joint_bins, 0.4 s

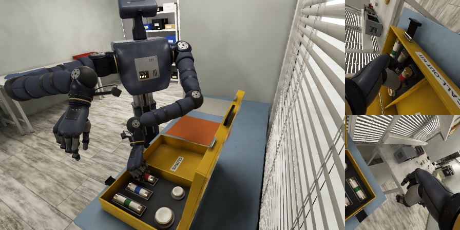R joints 82 65 -75 118 -130 97 -110, 524 -349 295, -4 -16 -99, 90 -44 4, 18, tips 15 24 124, 15 70 125, 7 44 74, -10 40 66, -22 39 59. L joints 56 -9 -92 76 19 -75 30, 479 -172 49, 29 37 -88, -60 79 13, 12, tips 16 -26 124, 16 -62 125, 6 -45 63, -10 -43 56, -22 -41 51. Torso joints 754. Base. Camera 1013 -243 622, -81 33 -48, 41 91 -7

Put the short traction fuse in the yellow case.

128 128 128 128 128 128 128 49 128 128 128 128 128 128 128 128 128 128 128 128 128 128 128 128 128 128 127 128 128 128 43 128 141 131 126 114 132 128 128 128 128 128 128 128 128 128 128 128 128 128
